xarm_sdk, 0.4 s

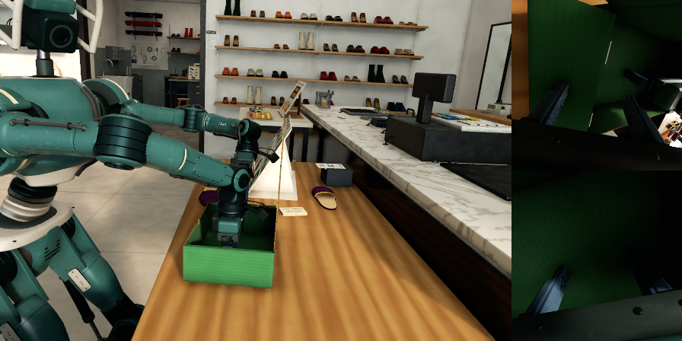R 503 -31 15, 1 0 -100, 4 -100 0, 79. L 494 168 108, 4 -52 -85, 5 -85 52, 74. Base. Camera 674 -895 484, -13 96 -26, 99 15 5
right.set_servo_cartesian([503.3, -30.8, 15.0, 179.9, -0.8, 2.6])
right.set_gripper_position(610)
left.set_servo_cartesian([493.7, 168.3, 108.2, 148.7, -0.5, 3.8])
left.set_gripper_position(570)
base.move(0.0, 0.0, 0.0)

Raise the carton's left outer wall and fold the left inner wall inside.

right.set_servo_cartesian([502.4, -29.1, 2.9, 179.8, -0.3, 2.8])
right.set_gripper_position(620)
left.set_servo_cartesian([495.4, 147.3, 84.4, 138.7, -0.4, 3.5])
left.set_gripper_position(472)
base.move(0.1, -0.2, 0.0)
